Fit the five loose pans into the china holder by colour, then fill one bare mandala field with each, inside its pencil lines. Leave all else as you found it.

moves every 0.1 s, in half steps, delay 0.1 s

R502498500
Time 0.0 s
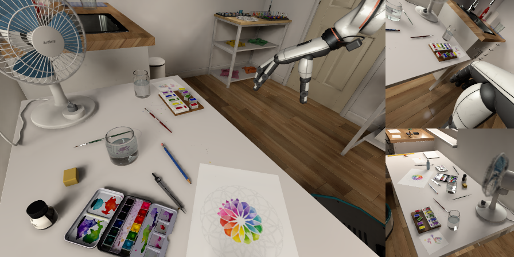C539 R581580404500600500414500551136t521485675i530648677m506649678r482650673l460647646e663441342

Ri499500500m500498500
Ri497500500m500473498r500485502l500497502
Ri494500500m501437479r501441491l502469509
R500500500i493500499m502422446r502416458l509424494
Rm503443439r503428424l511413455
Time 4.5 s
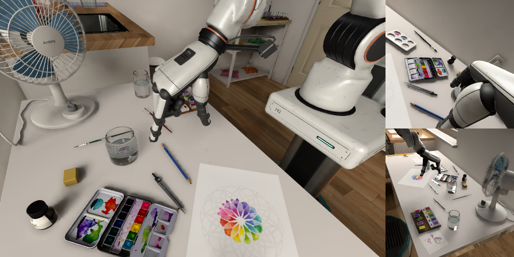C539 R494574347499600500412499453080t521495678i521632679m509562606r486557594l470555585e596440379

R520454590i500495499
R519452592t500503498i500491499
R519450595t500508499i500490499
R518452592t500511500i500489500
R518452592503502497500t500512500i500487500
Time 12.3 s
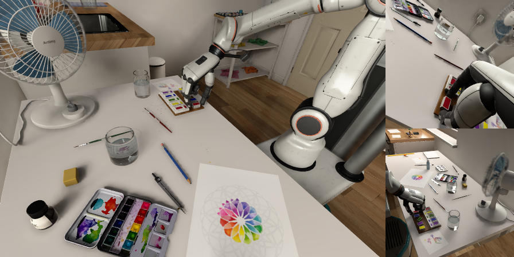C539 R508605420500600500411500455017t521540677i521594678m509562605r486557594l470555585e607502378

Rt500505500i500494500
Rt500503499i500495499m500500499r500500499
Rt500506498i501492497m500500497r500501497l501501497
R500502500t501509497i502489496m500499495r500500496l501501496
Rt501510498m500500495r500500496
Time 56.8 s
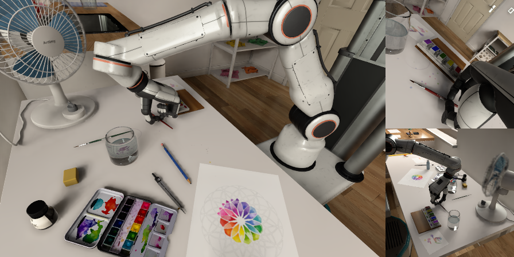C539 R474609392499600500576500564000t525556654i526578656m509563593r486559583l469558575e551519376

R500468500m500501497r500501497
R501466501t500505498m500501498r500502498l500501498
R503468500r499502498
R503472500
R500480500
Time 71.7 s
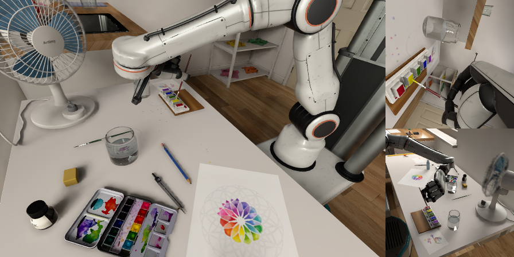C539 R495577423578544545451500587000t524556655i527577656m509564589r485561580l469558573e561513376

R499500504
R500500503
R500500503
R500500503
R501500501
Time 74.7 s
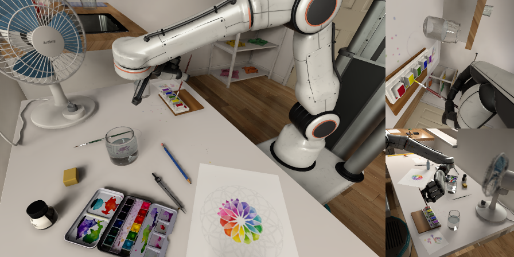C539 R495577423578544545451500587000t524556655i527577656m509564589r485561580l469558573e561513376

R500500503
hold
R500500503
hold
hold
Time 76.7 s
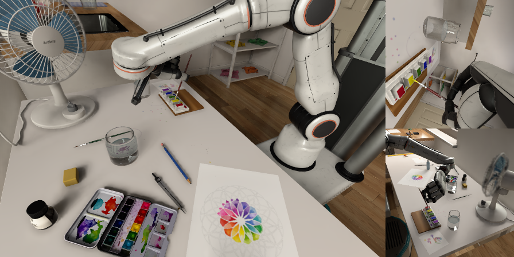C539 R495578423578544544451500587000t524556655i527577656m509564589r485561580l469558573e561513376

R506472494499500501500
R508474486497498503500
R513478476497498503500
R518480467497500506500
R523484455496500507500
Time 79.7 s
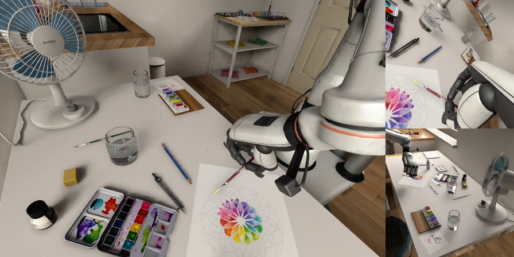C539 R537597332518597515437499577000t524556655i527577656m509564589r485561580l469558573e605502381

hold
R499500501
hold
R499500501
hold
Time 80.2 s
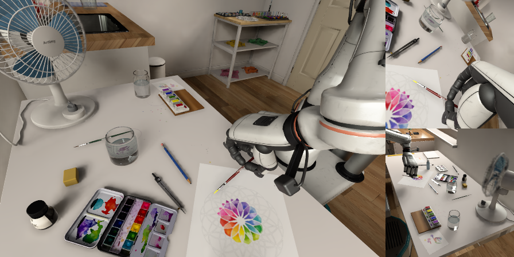C539 R537597332518597515437500577000t524556655i527577656m509564589r485561580l469558573e605502381

hold
R496510499
R493522496
R496520499
R503512503
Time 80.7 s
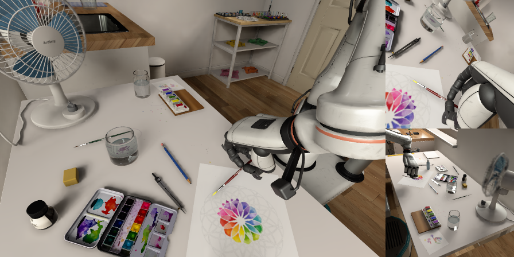C539 R536600332518597516437499577000t524556655i527577656m509564589r485561580l469558573e603502379

R513506510
R518502516
R520498517
R523498517
R523498517
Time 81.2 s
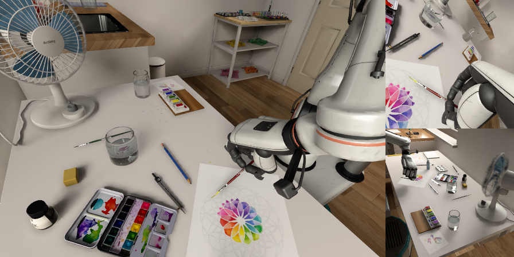C539 R540602335518597515437500577000t524556655i527577656m509564589r485561580l469558573e606502384

R520498517
R511494511
R506492506
R501492501
hold
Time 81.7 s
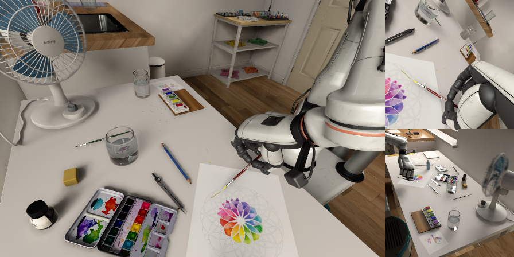C539 R544600337518597515437500577000t524556655i527577656m509564589r485561580l469558573e608502387

hold
hold
R472500480
R448502465
R460506475
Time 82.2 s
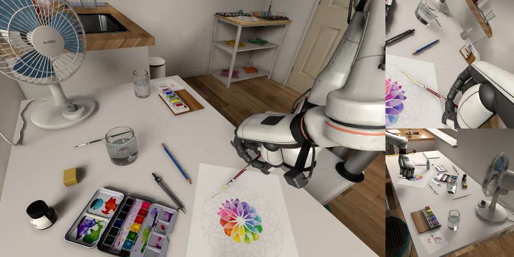C539 R540600334518597515437500577000t524556655i527577656m509564589r485561580l469558573e605502381

R492508494
R510504507
R516500513
R518500516
R520500517
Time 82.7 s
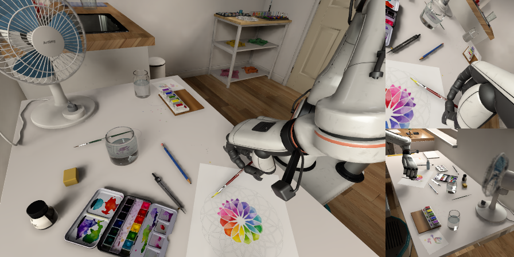C539 R539602334518597515437500577000t524556655i527577656m509564589r485561580l469558573e605502383

R518498516
R517498514
R513494510
R506492506
hold
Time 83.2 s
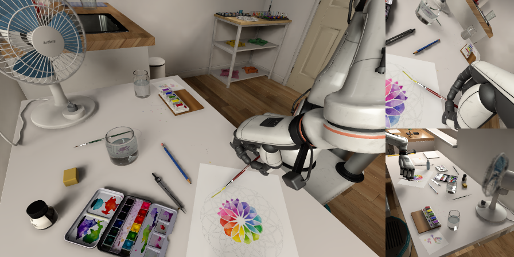C539 R543601337518597515437500577000t524556655i527577656m509564589r485561580l469558573e608502387

R499496501
hold
R500500500
R497500497
R475500483
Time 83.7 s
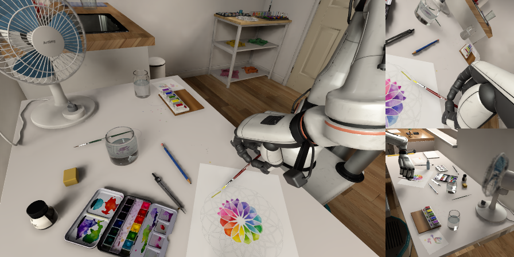C539 R543600337518597515437500577000t524556655i527577656m509564589r485561580l469558573e608502386

R455500472
R467506482
R492508497
R513504510
R521500516
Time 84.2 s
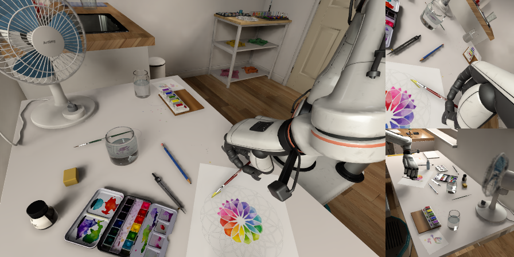C539 R537602333518597516437500577000t524556655i527577656m509564589r485561580l469558573e605502381

R524500518
R521498518
R516494513
R506490506
hold
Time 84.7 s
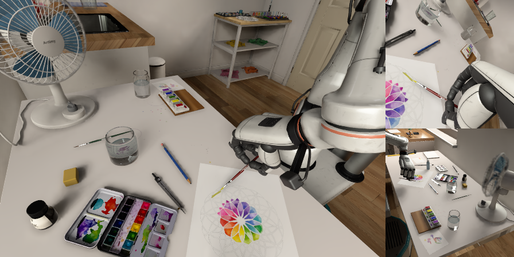C539 R543601337518597515437500577000t524556655i527577656m509564589r485561580l469558573e608502387

hold
hold
R479500487
R462500476
R472504483
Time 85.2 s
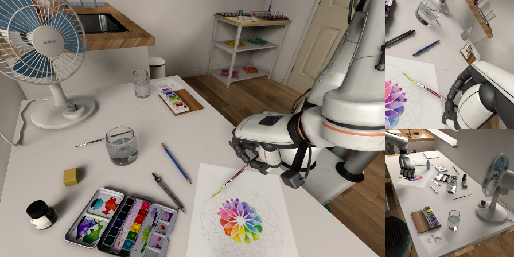C539 R540600335518597515437500577000t524556655i527577656m509564589r485561580l469558573e605502382

R494508497
R508506508
R517502514
R518498516
R517498514
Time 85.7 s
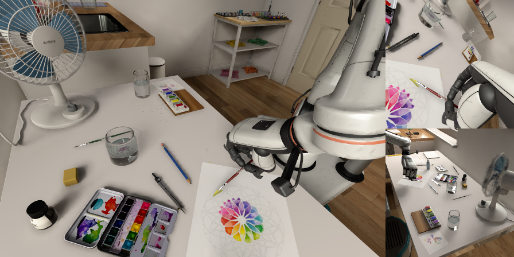C539 R540602336518597515437500577000t524556655i527577656m509564589r485561580l469558573e606502384

R511494508
R504490504
hold
hold
hold
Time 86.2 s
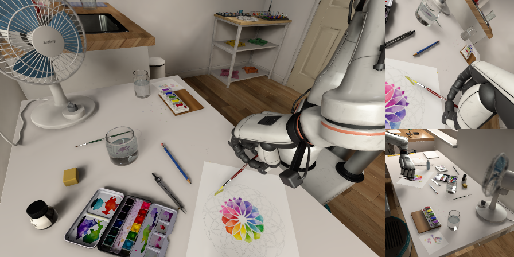C539 R542600337518597515437500577000t524556655i527577656m509564589r485561580l469558573e608502386

R497498497
R494498494
R497502497
R503506503
R507506507
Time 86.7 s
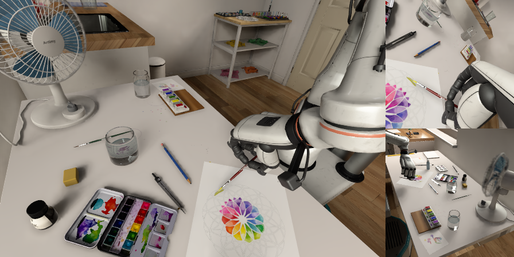C539 R541601336518597515437500577000t524556655i527577656m509564589r485561580l469558573e607502385

R508502508
R511500508
R513498510
R508494506
R503490503
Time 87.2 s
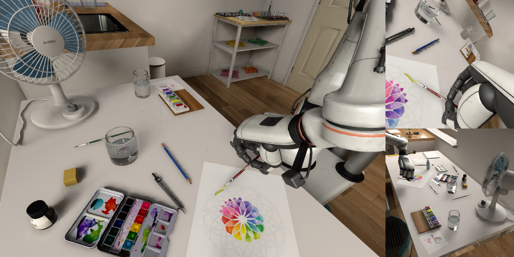C539 R544601338518597515437500577000t524556655i527577656m509564589r485561580l469558573e609502388

hold
hold
hold
R484500493
R469500486
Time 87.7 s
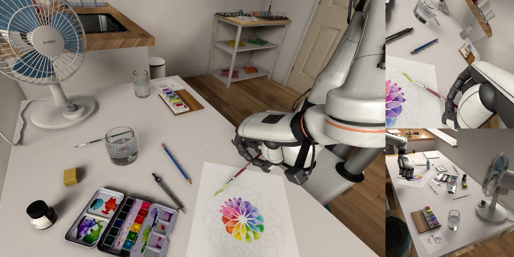C539 R544600338518597515437500577000t524556655i527577656m509564589r485561580l469558573e608502387

R479504490
R497506500
R507506507
R510502507
R511498508
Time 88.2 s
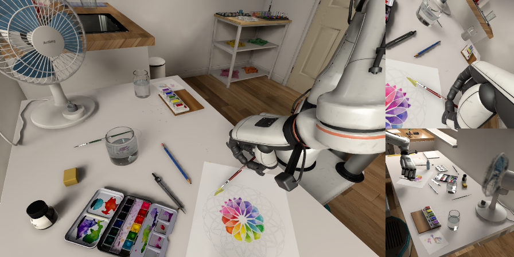C539 R541602337518597515437500577000t524556655i527577656m509564589r485561580l469558573e607502385

R511498508
R507494507
R503490503
hold
R501498501
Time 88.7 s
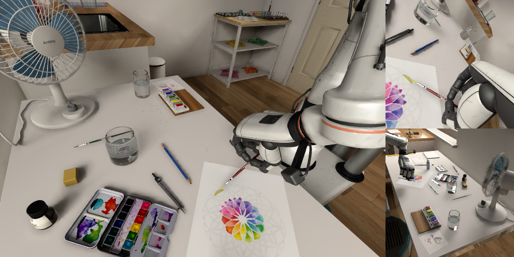C539 R543600338518597515437500577000t524556655i527577656m509564589r485561580l469558573e609502388

hold
hold
R490500496
R480502492
R487504496
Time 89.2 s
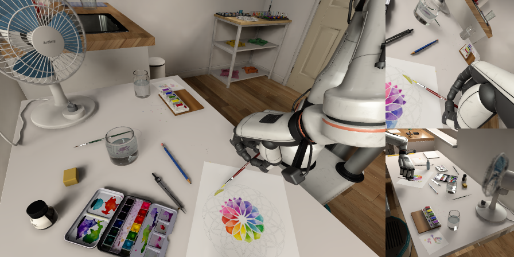C539 R542600338518597515437500577000t524556655i527577656m509564589r485561580l469558573e607502386

R499506501
R504506504
R506502506
R506494506
R503490503
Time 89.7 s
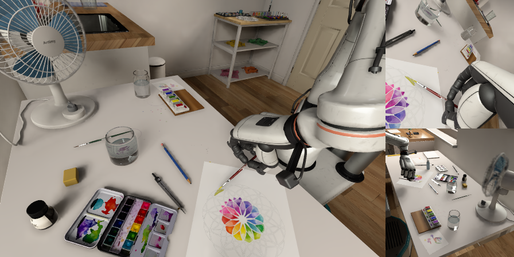C539 R542601338518597515437500577000t524556655i527577656m509564589r485561580l469558573e608502386

R501492501
hold
hold
hold
R486500480
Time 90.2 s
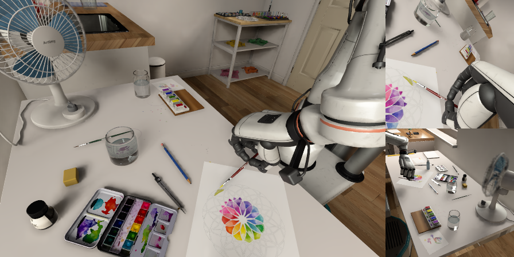C539 R542600338518597515437500577000t524556655i527577656m509564589r485561580l469558573e608502387

R475500463
R484506473
R500508494
R510504507
R514500511
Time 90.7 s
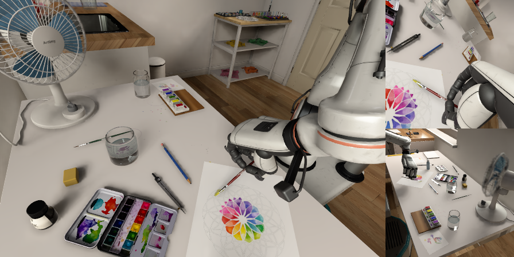C539 R539601333518597516437499577000t524556655i527577656m509564589r485561580l469558573e605502382

R517500514
R517500514
R516500513
R516498513
R518498513
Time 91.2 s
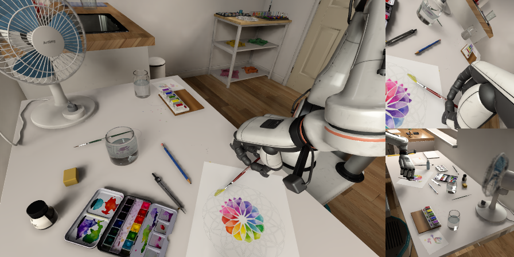C539 R544602336518597515437500577000t524556655i527577656m509564589r485561580l469558573e608502387

R517498511
R510494507
R504492504
R500494503
hold
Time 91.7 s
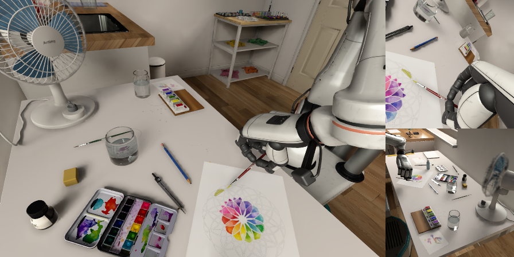C539 R547600338518597515437500577000t524556655i527577656m509564589r485561580l469558573e609502390

hold
hold
R472498480
R449500463
R465504473
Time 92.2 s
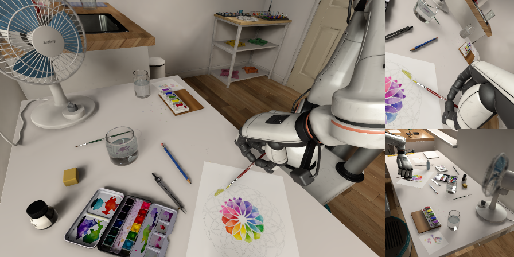C539 R543600336518597515437500577000t524556655i527577656m509564589r485561580l469558573e606502384

R490508493
R508504508
R516502513
R518498513
R518500513
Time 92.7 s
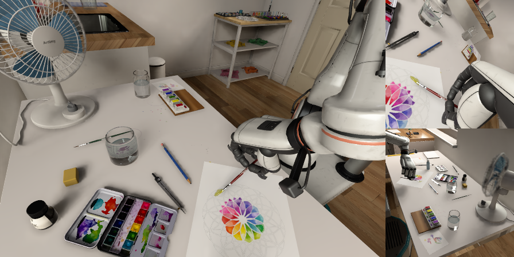C539 R542601335518597515437500577000t524556655i527577656m509564589r485561580l469558573e607502385

R516498513
R516498513
R511494508
R506492503
R500494500
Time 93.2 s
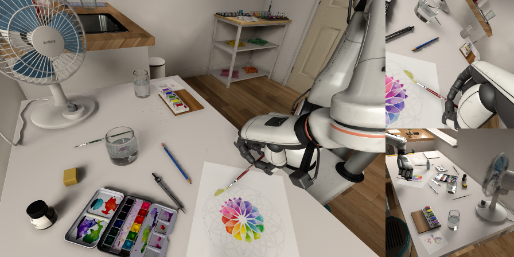C539 R546601338518597515437500577000t524556655i527577656m509564589r485561580l469558573e609502388

hold
hold
hold
R480500486
R462500473
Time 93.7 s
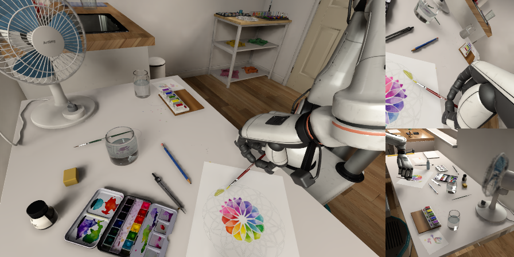C539 R546600337518597515437500577000t524556655i527577656m509564589r485561580l469558573e608502387

R472504480
R494508497
R510506507
R517500511
R520498514
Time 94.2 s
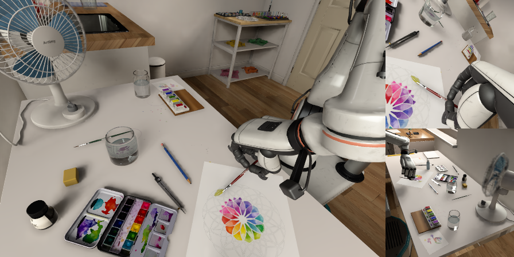C539 R542601334518597515437500577000t524556655i527577656m509564589r485561580l469558573e606502384

R517498514
R513496510
R506492506
R501492501
hold
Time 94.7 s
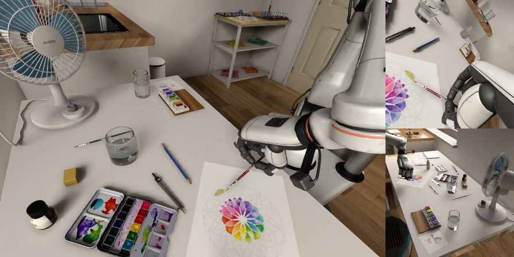C539 R546600337518597515437500577000t524556655i527577656m509564589r485561580l469558573e608502388

hold
R499500501
R497500500
R483500489
R473500479
